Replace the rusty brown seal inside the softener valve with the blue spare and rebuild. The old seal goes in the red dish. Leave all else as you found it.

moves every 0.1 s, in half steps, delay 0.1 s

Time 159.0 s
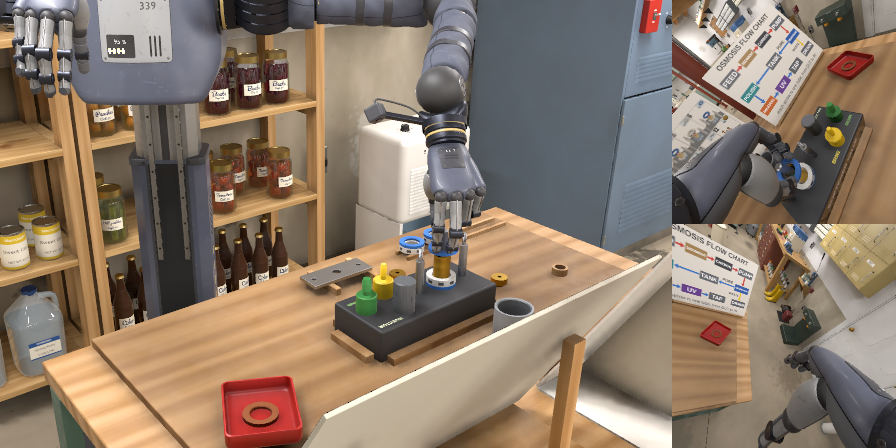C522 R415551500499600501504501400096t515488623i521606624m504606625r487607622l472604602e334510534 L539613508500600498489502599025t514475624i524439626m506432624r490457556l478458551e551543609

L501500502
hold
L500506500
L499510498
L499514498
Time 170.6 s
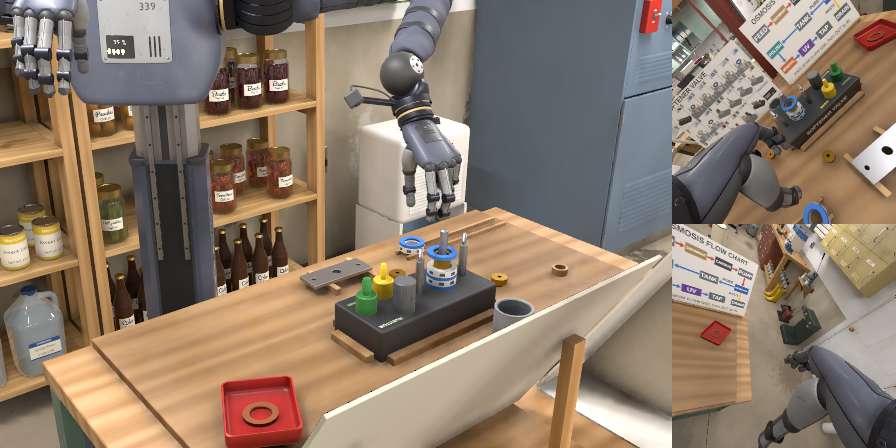C522 R415551500500600501504501400096t515488623i521606624m504606625r487607622l472604602e334510534 L536618549499600500450500586055t515488624i524418626m506418625r490459566l479461559e546532639

L492566576499476498500
L494562553500484500500
L497550525502492499500
L499530506
hold
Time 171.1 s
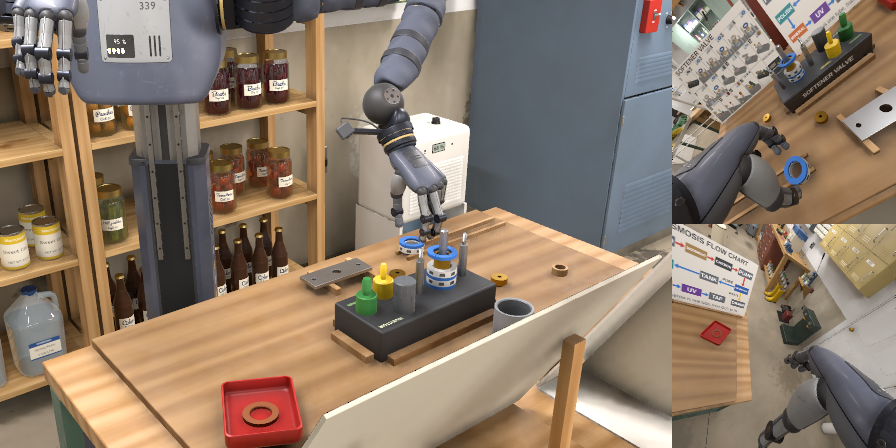C522 R415551500500600501503501400096t515488623i521606624m504606625r487607622l472604602e334510534 L534632561500600500439500579055t515488624i524418626m506418625r490459566l479461559e546534639

hold
hold
L500512503t500496500i499504500m500504501
L500524500t500495500i499505500
L500528500t500495500i500505500m500505500
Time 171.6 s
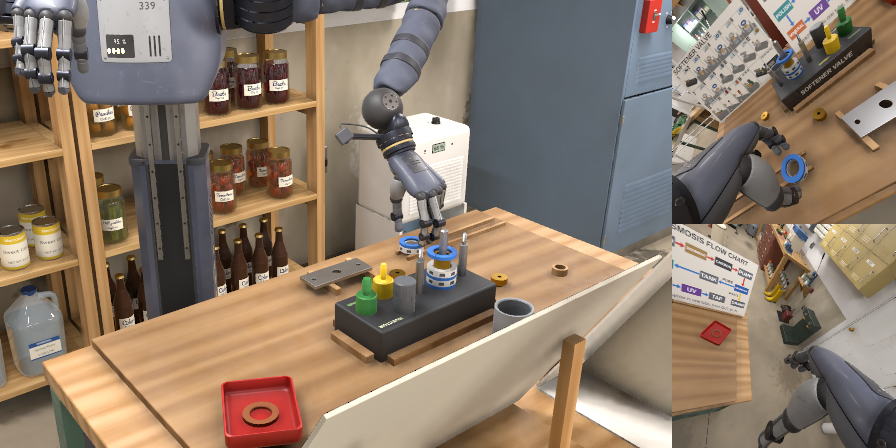C522 R415551500500600501503501400096t515488623i521606624m504606625r487607622l472604602e334510534 L534635561500600500439500579049t515485624i524421626m506421626r490459566l479461559e547535637

L500524500t500496500i500505500m500505500
L500514500t500496500i500505500m500505500
Lt500496500i500506500m500505500
L498500501t500496500i500506500m500505500
Lt500501500i500500499m500505500
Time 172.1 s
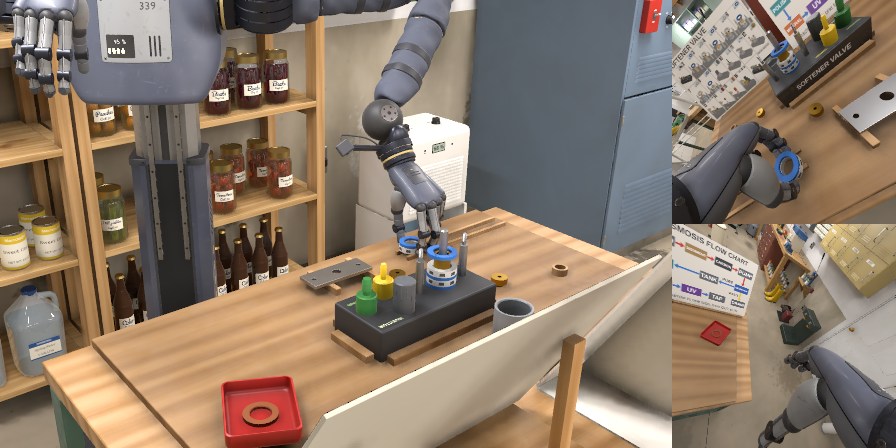C522 R415551500500600501503501400096t515488623i521606624m504606625r487607622l472604602e334510534 L534638561500600500439500579039t515482625i524428626m506428626r490459566l479461559e548537635

Lt501496499i500503499m500502499
Lt501486498i499507499m500505498r500500498l500500498
L498496501t502477495i499511498m500508497r500500497
L500476500t502476494i499512497m500510496l501500497
L500454497t502476494i498514497m500512496r500500497
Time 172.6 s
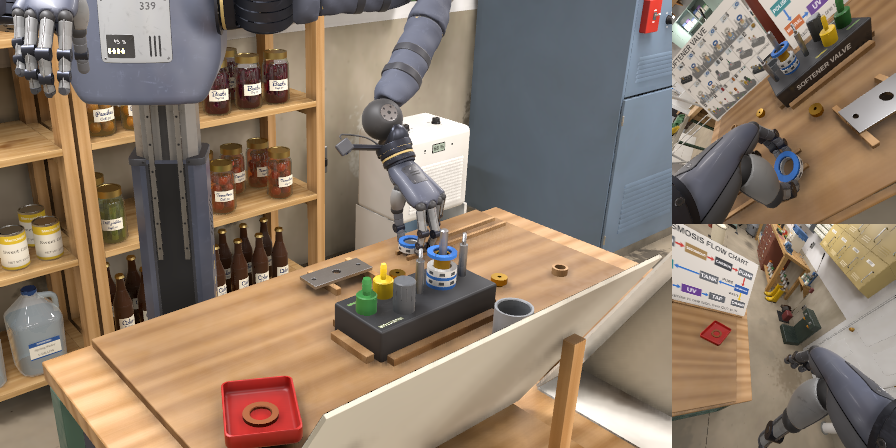C522 R415551500499600501503501400096t515488623i521606624m504606625r487607622l472604602e334510534 L534636561500600500439500579036t515480624i524428625m506429625r490460563l479461557e547536636

L503436475498508501500i498514497r500500497l501500498
L506428447498516501500m500511497l500500498
L508432421500522500500r500500497l500500498
L508442408500526500500
L510446404500530500500r500499497l500499498e513512459
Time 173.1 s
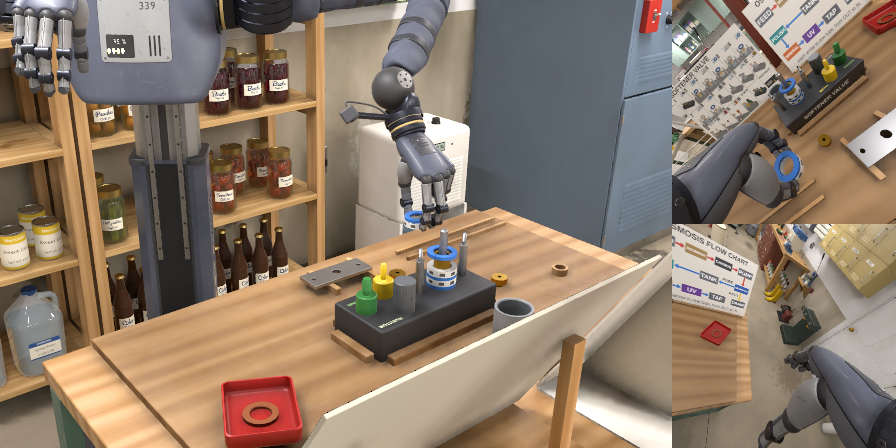C522 R415551500500600501503501400096t515488623i521606624m504606625r487607622l472604602e334510534 L536619546500600500452500588035t515480624i524429626m506430625r490460560l479461554e547532635

L512446406500530500500e513516456
L510446407500528500500e513520446
L509448406500528500500r500499498l500499498e512522442
L510448404499528498500
L510454410500528500500
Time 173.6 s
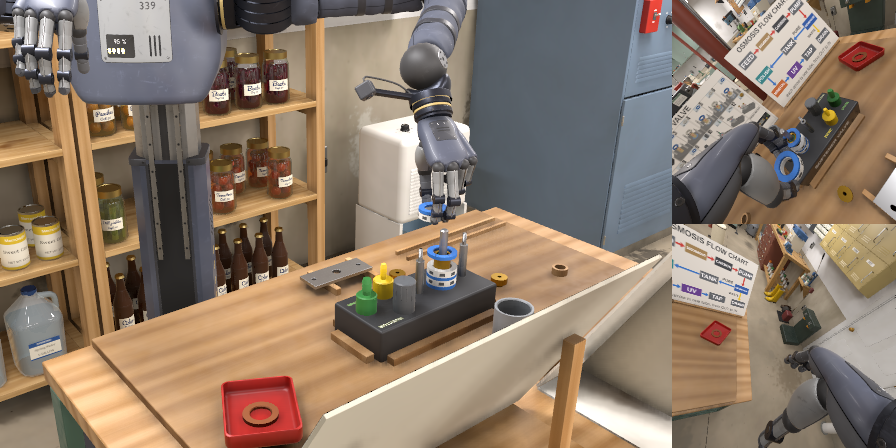C522 R415551500500600501503501400096t515488623i521606624m504606625r487607622l472604602e334511534 L539605521500600500476500597035t515480624i524429626m506430625r490458557l478459551e550538621

L507492425500524500500r499499499
L506534447499516498500
L504554473499508498500
L502550493
L500530503
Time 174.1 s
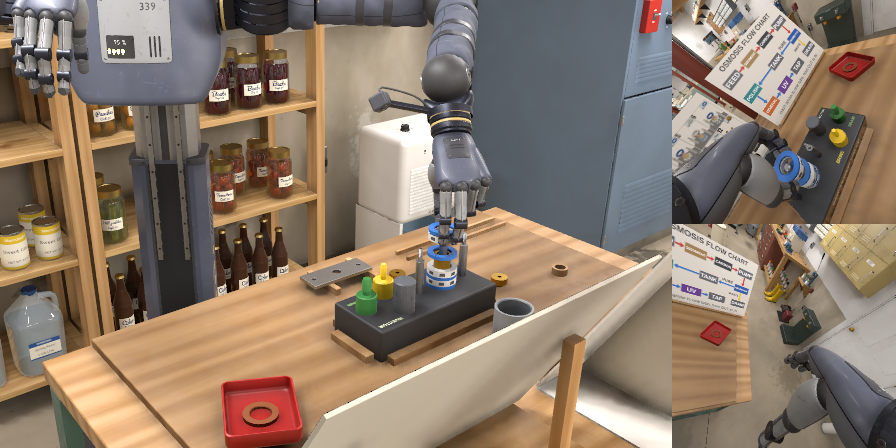C522 R415551500500600501503501400096t515488623i521606624m504606625r487607622l472604602e334511534 L540611508500600500489500599035t515480624i524429626m506430625r490458556l478459551e551543609

hold
hold
L500500500
L500502500
L500506500503500503500
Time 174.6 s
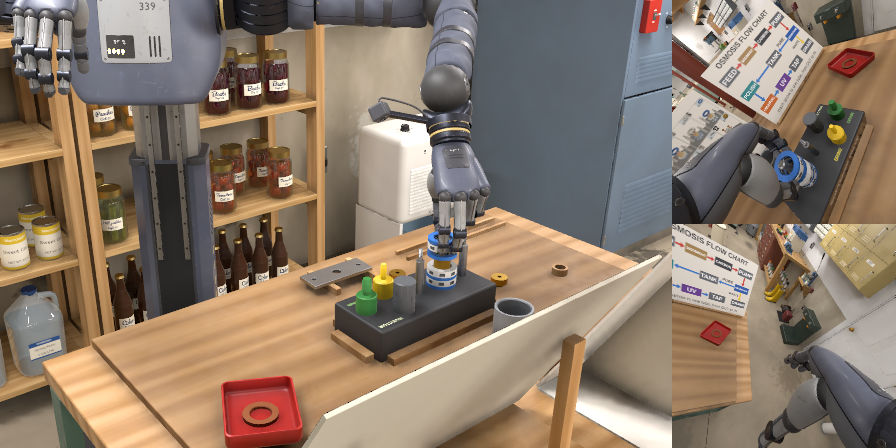C522 R415551500500600501503501400096t515488623i521606624m504606625r487607622l472604602e334511534 L540612509500600500489500599035t515480624i524429626m506430625r490458556l478459551e551543609

L501512502504500505500
L501514502
L500514500
L498514501
L498516501
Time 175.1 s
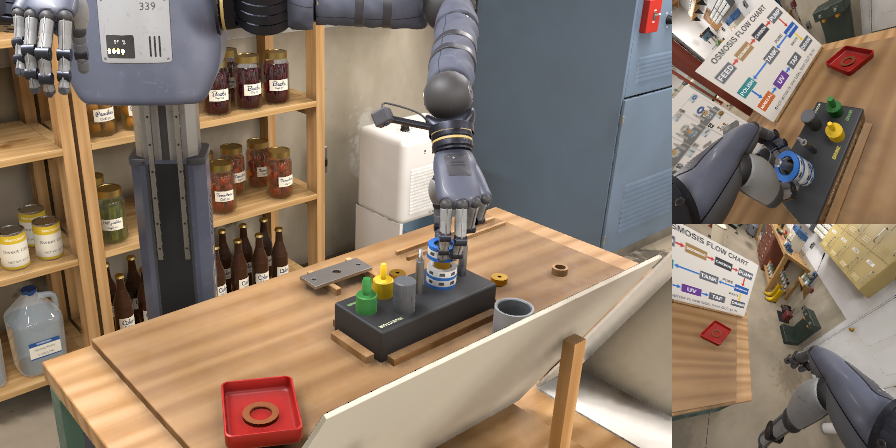C522 R415551500500600501503501400096t515488623i521606624m504606625r487607622l472604602e334510534 L540615509498600501489498599035t515480624i524429626m506430625r490458556l478459551e551543608

L500512500
L500508500
hold
hold
L500508500
L500512500
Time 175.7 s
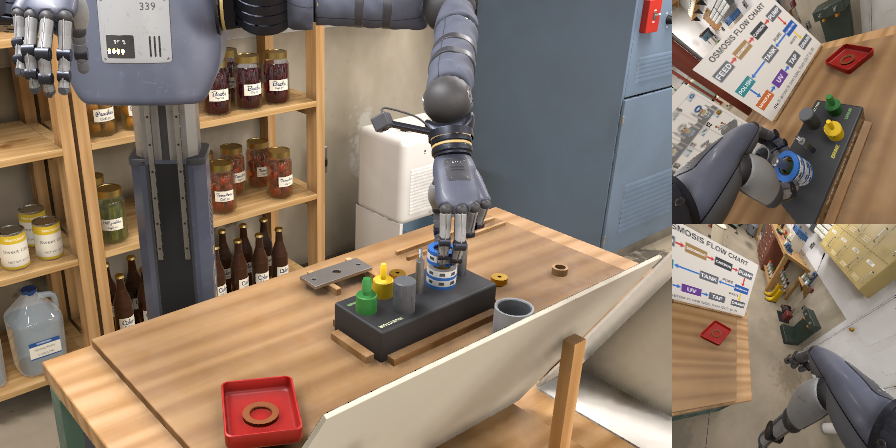C522 R415551500500600501503501400096t515488623i521606624m504606625r487607622l472604602e334511534 L540617509498600501489498599035t515480624i524429626m506430625r490458556l478459551e551544608

L500514500
L500512500
hold
L498506501
hold
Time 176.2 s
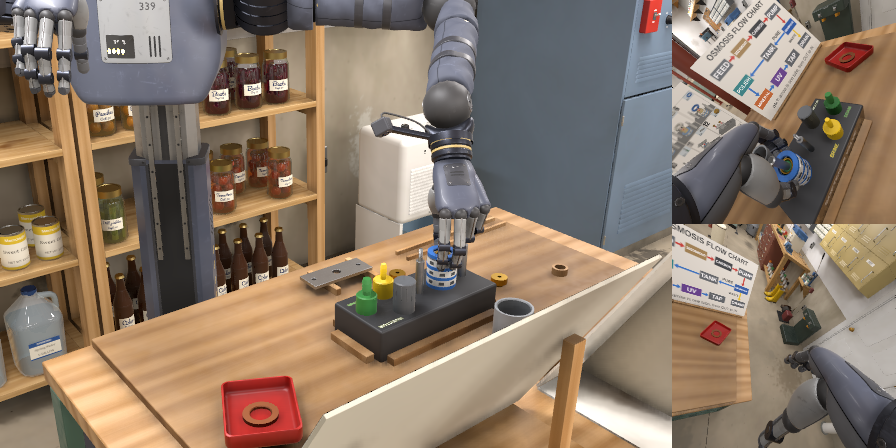C522 R415551500500600501503501400096t515488623i521606624m504606625r487607622l472604602e334511534 L540619509498600501489498599035t515480624i524429626m506430625r490458556l478459551e551544607

hold
Lt502482496i499510498m499508498
L501502502t501494499i500503499m500503499
L501500502t500501500i500499500m500499500
Lt500502500i500498500m501498500
L500498500t500503500i500497500m500497500
L500496500t500504500i500496500m500496500
L497486500499500498500i499495500m500495500r500500503l500500503
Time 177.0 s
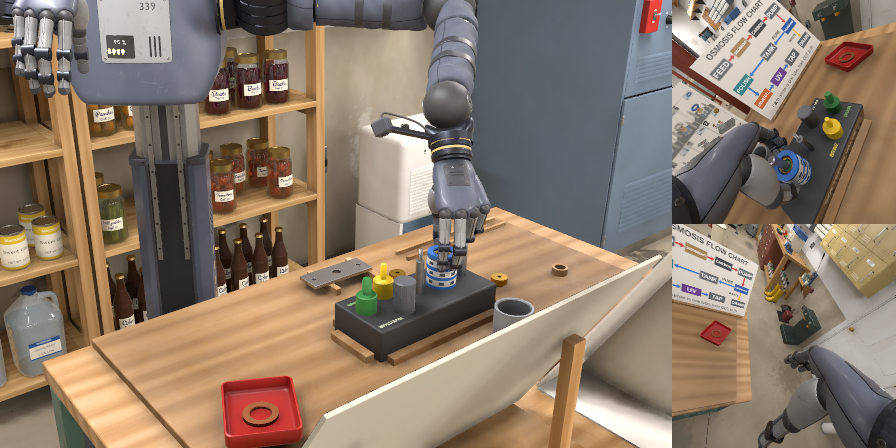C522 R415551500500600501503501400096t515488623i521606624m504606625r487607622l472604602e334511534 L540618509498600502489498599043t515484624i524425626m506426625r490458556l478459551e551544607

L497476500496500498500t500501500i499497500r500501504l500501503
L497472500493500498500r500502507l501502506
L498476501r500500504l501501504
L498486501497500497500r500500504l500500503
L500496500499500498500l500500502
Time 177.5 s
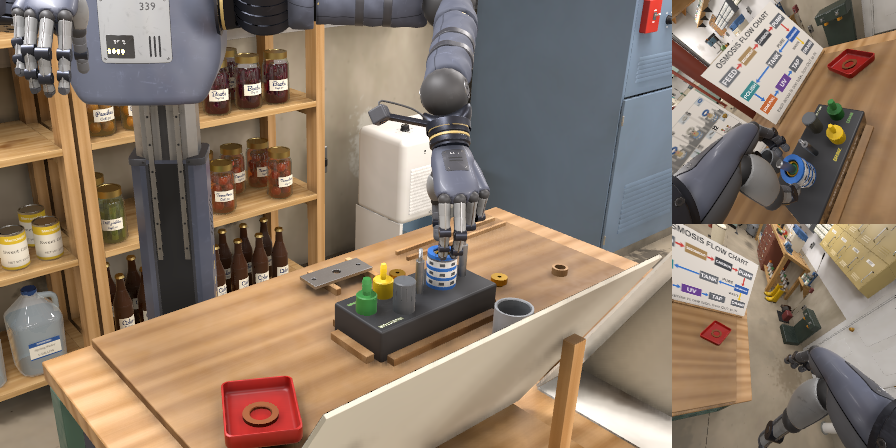C522 R415551500500600501503501400096t515488623i521606624m504606625r487607622l472604602e334511534 L540613509500600498489502599048t515485624i523422626m507422625r490459563l478460557e551543610

L500500500r500500502
L500500500r500500502
Ll501500501
Lr500501501
Lt500491500i500505500m500505500
Lt500490500
Lt500495500i500505500m500505500
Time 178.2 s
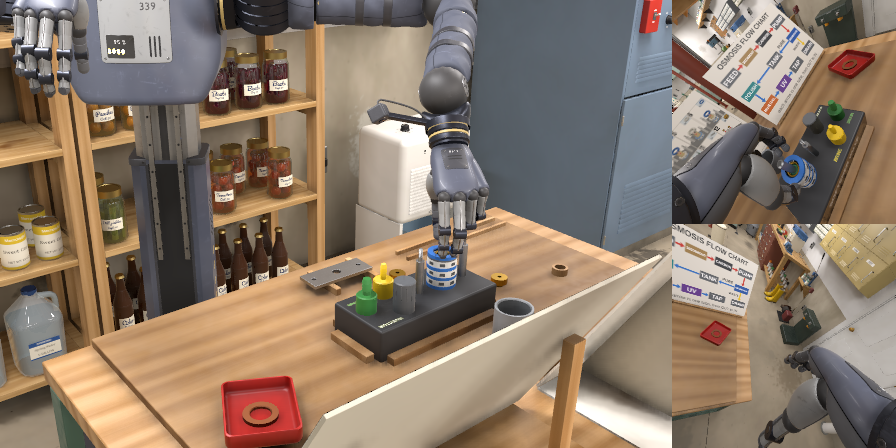C522 R415551500500600501503501400096t515488623i521606624m504606625r487607622l472604602e334511534 L540613509500600498489502599041t515481624i523424626m507425625r490460566l479460559e551543610

Lt500496500i500505500m500505500
Lt500500499i500501500m500501500
Lt501493499i500503499m500503499r500500499
Lt500499500i500503500m500503500r500500501
Lt500494499i500505499m500504499r500500499
